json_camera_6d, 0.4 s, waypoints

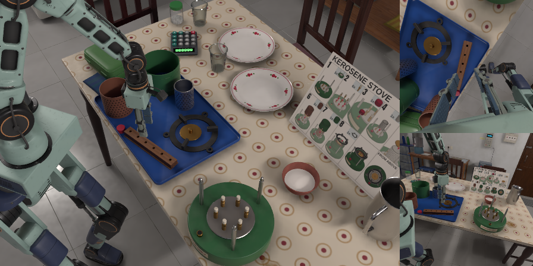R -176 -26 1384, 3 65 76, -20 75 -63, 46. Base. Camera 1958, -2 -65 -76
{"arm": {"position": [-0.176, -0.026, 1.384], "rotation": [0.979, 0.135, -0.151, -0.200, 0.750, -0.630], "gripper": 0.046}, "base": [0.000, 0.000, 0.000]}

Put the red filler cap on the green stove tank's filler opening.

{"arm": {"position": [-0.243, -0.048, 1.462], "rotation": [0.973, 0.163, -0.166, -0.231, 0.746, -0.625], "gripper": 0.046}, "base": [0.000, 0.000, 0.000]}
